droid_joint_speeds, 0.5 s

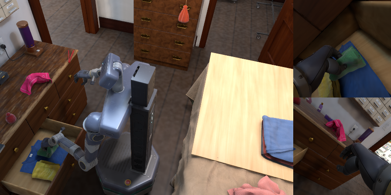R joints -2 13 20 135 17 -89 -15, 452 -230 443, 42 4 -91, 90 8 42, 29, tips 15 25 124, 21 69 125, 4 69 125, -13 69 122, -28 71 110. L joints 37 20 -60 70 -2 -42 29, 552 164 97, 7 0 -100, -100 -1 -7, 6, tips 18 -37 124, 21 -59 125, 4 -58 124, -12 -54 121, -28 -55 109. Torso joints 294. Base. Camera -373 860 1749, 18 -64 -75, -95 -30 4

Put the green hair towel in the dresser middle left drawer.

[0.00, 0.00, 0.00, 0.00, 0.00, 0.00, 0.00, 0.70, 0.000, 0.000, 0.000, 0.000, 0.000, 0.000, 0.000, 0.000, 0.000, 0.000, 0.000, 0.000, 0.000, 0.000, 0.000, 0.00, 0.05, -0.07, -0.08, 0.21, -0.20, -0.06, 1.00, 0.000, 0.000, 0.000, 0.000, 0.000, 0.000, 0.000, 0.000, 0.000, 0.000, 0.000, 0.000, 0.000, 0.000, 0.000, 0.000, 0.000, 0.000, 0.000]
